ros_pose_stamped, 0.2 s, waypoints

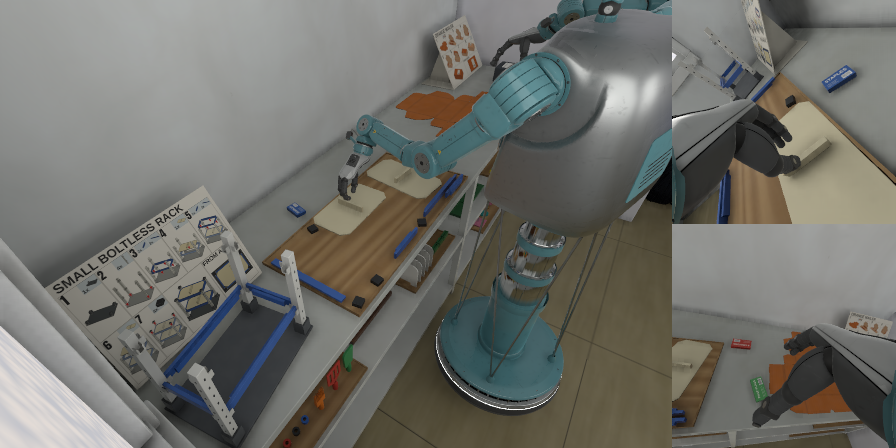R 412 -301 354, 8 39 -92, 99 -15 2, 96, tips 15 -12 123, 21 106 124, 4 106 125. L 500 323 77, 0 0 -100, 29 -96 0, 24, tips 15 -27 124, 21 -66 125, 4 -67 125. Base. Camera -335 937 835, 63 -42 -65, -59 -80 -6
right_pose: {position: {x: 0.4116, y: -0.3012, z: 0.3538}, orientation: {x: -0.742, y: -0.639, z: -0.160, w: 0.126}}
right_gripper: {position: 0.0960}
right_thumb: {thumb_x: 0.0151, thumb_y: -0.0120, thumb_z: 0.1231}
right_index: {index_x: 0.0212, index_y: 0.1056, index_z: 0.1243}
right_middle: {middle_x: 0.0041, middle_y: 0.1063, middle_z: 0.1253}
left_pose: {position: {x: 0.4995, y: 0.3229, z: 0.0771}, orientation: {x: 0.989, y: 0.148, z: 0.002, w: 0.001}}
left_gripper: {position: 0.0243}
left_thumb: {thumb_x: 0.0151, thumb_y: -0.0272, thumb_z: 0.1245}
left_index: {index_x: 0.0209, index_y: -0.0663, index_z: 0.1253}
left_middle: {middle_x: 0.0043, middle_y: -0.0666, middle_z: 0.1252}
base: {forward: 0.0000, left: 0.0000, turn_left: 0.000}

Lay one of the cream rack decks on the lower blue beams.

right_pose: {position: {x: 0.4119, y: -0.3011, z: 0.3543}, orientation: {x: -0.740, y: -0.641, z: -0.161, w: 0.124}}
right_thumb: {thumb_x: 0.0150, thumb_y: -0.0120, thumb_z: 0.1231}
left_pose: {position: {x: 0.4989, y: 0.3217, z: 0.0601}, orientation: {x: 0.989, y: 0.148, z: 0.002, w: 0.001}}
left_gripper: {position: 0.0247}
left_thumb: {thumb_x: 0.0149, thumb_y: -0.0273, thumb_z: 0.1243}
left_index: {index_x: 0.0210, index_y: -0.0672, index_z: 0.1253}
left_middle: {middle_x: 0.0043, middle_y: -0.0666, middle_z: 0.1253}
base: {forward: 0.0000, left: -0.0003, turn_left: 0.000}
